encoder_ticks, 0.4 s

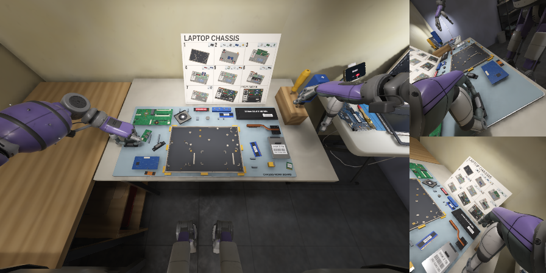R joints 59 94 -45 123 77 -44 17, 430 -334 205, 0 0 -100, 94 33 0, 96, tips 15 -12 123, 21 106 124, 4 106 125, -13 107 122. L joints 65 61 -61 76 111 -72 -88, 414 316 19, -13 0 -99, 0 100 0, 20, tips 17 -22 107, 17 -70 108, 6 -44 69, -10 -40 61. Torso joints 438. Base. Head 0 60. Camera 150 0 544, 50 0 -87, 0 -100 0
2723,3116,1540,3451,2925,1552,2238,96,15,-12,123,21,106,124,4,106,125,-13,107,122,2793,2739,1359,2918,3311,1224,1044,20,17,-22,107,17,-70,108,6,-44,69,-10,-40,61,438,0,0,2048,2048,2731

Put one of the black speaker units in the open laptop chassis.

2723,3117,1540,3452,2925,1552,2238,96,15,-12,123,21,106,124,4,106,125,-13,107,122,2796,2753,1364,2947,3312,1222,1064,5,17,-28,104,18,-63,106,6,-44,66,-10,-41,58,438,0,0,2048,2047,2730
